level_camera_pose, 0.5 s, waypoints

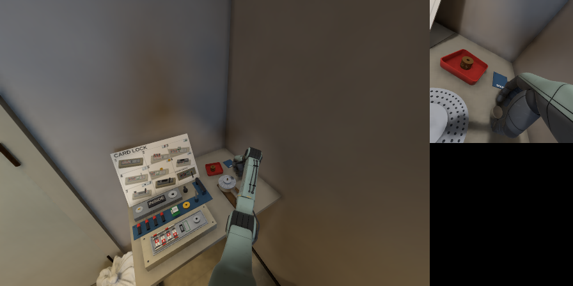R 155 679 700, 0 100 0, -17 0 99, 42, tips 19 27 148, 30 88 150, 8 87 150, -13 49 79. Base. Camera 1591, 0 54 84, 100 0 0
R539670425500600500483500599042t500500500i500500500m500500500r500500500 B500500500

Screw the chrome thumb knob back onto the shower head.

R539673425500600500483500599042t500498500i500499500m500499500 B500500501
